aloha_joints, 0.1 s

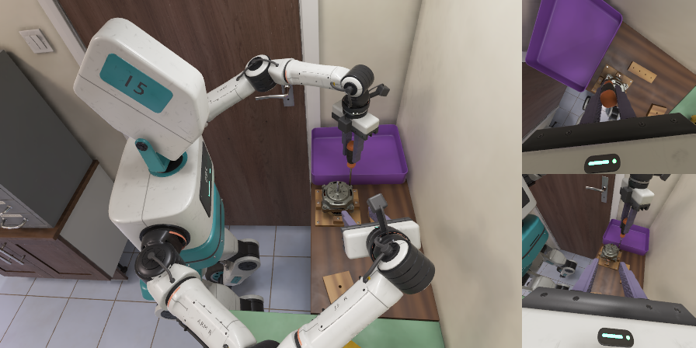R joints 90 50 -57 76 -54 94 -52, 504 -183 324, -1 77 -63, 100 0 0, 50. L joints 112 10 -99 54 -70 99 73, 563 87 231, 0 1 -100, 49 -87 0, 29. Torso joints 279. Base. Camera 347 -581 970, -6 66 -75, 99 -8 -15
[1.951, 0.180, -1.719, 0.949, -1.228, 1.728, 1.275, 0.23, 1.567, 0.871, -0.999, 1.327, -0.934, 1.644, -0.900, 0.39, 0.279, 0.000, 0.000, 0.000]

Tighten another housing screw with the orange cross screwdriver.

[1.926, 0.186, -1.679, 0.954, -1.263, 1.742, 0.789, 0.00, 1.568, 0.868, -1.000, 1.322, -0.934, 1.646, -0.900, 0.39, 0.279, 0.000, 0.000, 0.000]
